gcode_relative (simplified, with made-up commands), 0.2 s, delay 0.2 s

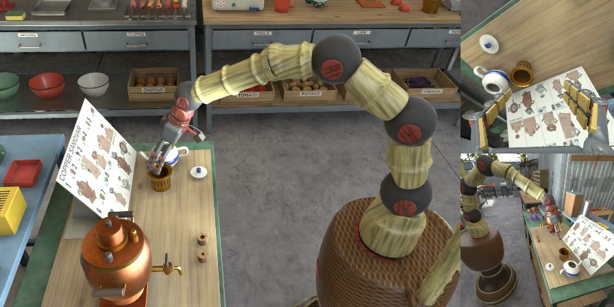R 733 -190 210, 36 -8 -93, 26 97 1, 112. Camera 458 771 1072, 4 -76 -65, -100 -8 3

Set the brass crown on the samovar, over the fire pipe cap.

G91 G1 X6.3 Y-17.7 Z-24.8 A0.1 B-0.1 C-1.6 S112.2
